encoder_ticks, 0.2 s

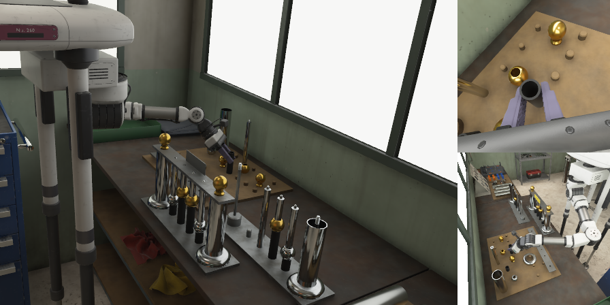R joints -76 75 95 104 87 48 28, 791 58 894, 46 -54 -71, -77 -64 0, 24. Torso joints 684. Base. Camera -270 -1229 1563, 59 72 -36, 79 -60 9
1188,2897,3127,3237,3034,2591,2367,24,684,0,0,2048

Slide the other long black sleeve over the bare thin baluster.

1190,2917,3104,3248,3013,2609,2360,0,684,0,0,2048
